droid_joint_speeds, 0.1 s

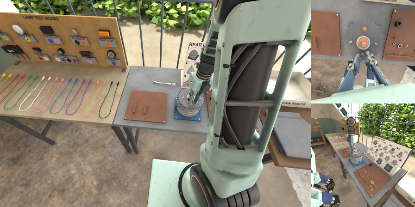R joints -24 23 -29 123 18 39 -38, 424 -9 144, -1 0 -100, 35 -94 -1, 21. Torso joints 414. Base. Camera -8 143 711, 57 6 -82, 11 -99 0

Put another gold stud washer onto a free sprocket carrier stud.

[0.16, 0.24, -0.41, -0.40, 0.09, 0.71, 1.04, 0.85, 0.000, 0.000, 0.000, 0.00]
